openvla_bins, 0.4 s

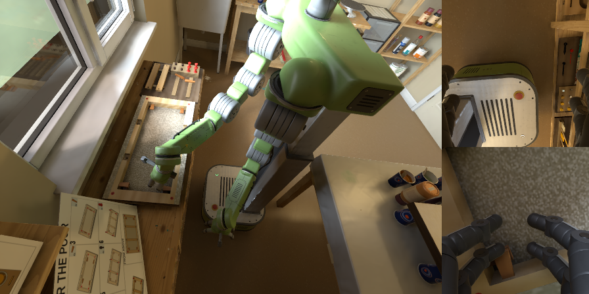R -261 141 848, -36 45 81, 33 -75 57, 26, tips 18 -21 146, 18 21 147, -18 21 147, -18 -21 146. L -12 427 1008, -14 56 82, -98 -21 -2, 126, tips 18 74 147, 18 -74 147, -18 -74 147, -18 74 147. Base. Camera 1636, 14 -56 -82

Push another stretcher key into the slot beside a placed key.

129 119 117 128 128 128 53 128 128 128 128 128 128 128 128 128 128 128 128 128 128 128 128 128 128 255 128 128 128 128 128 128 128 128 128 128 128 128 128 128 128
